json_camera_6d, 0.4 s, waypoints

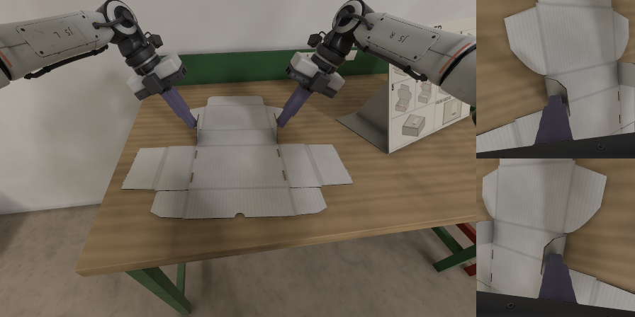R 122 -104 560, -42 65 63, 91 28 32, 0. L -129 -100 555, 42 63 65, 91 -31 -28, 0. Base. Head 0 45. Camera 383, 0 -71 -71
{"right": {"position": [0.122, -0.104, 0.560], "rotation": [-0.031, -0.709, 0.705, 0.907, 0.277, 0.318], "gripper": 0.000}, "left": {"position": [-0.129, -0.100, 0.555], "rotation": [-0.026, -0.710, 0.703, 0.909, -0.310, -0.280], "gripper": 0.000}, "base": [0.000, 0.000, 0.000], "head": [0.000, 0.787]}

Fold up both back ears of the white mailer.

{"right": {"position": [0.080, -0.082, 0.581], "rotation": [-0.030, -0.707, 0.706, 0.906, 0.279, 0.318], "gripper": 0.000}, "left": {"position": [-0.086, -0.080, 0.577], "rotation": [-0.026, -0.712, 0.702, 0.908, -0.311, -0.282], "gripper": 0.000}, "base": [0.000, 0.000, 0.000], "head": [-0.002, 0.785]}
